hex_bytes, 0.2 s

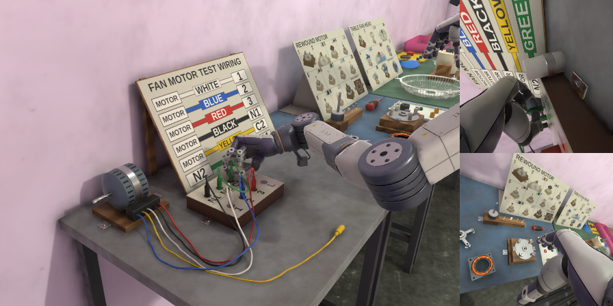R 598 253 1133, 0 100 0, -30 0 95, 96, tips 15 -12 123, 21 106 124, 4 106 125, -13 107 122, -28 104 102. L -4 475 856, -62 48 -63, 73 5 -68, 0, tips 15 -36 106, 18 -57 109, 7 -45 63, -10 -43 56, -22 -41 51. Camera 1326, 0 43 90, 100 0 0

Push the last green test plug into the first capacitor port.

80080080080080080000080080080080080080080080080080080080080080080084081482C7F97F980BFFF800800800800800800800800800800800800800800800
